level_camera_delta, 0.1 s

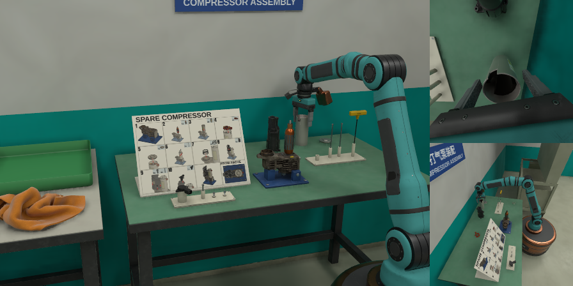R 418 591 2051, 0 100 0, -52 0 86, 88. Camera 1444, 0 32 95, 100 0 0

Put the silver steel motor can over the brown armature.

R500500500500500500464
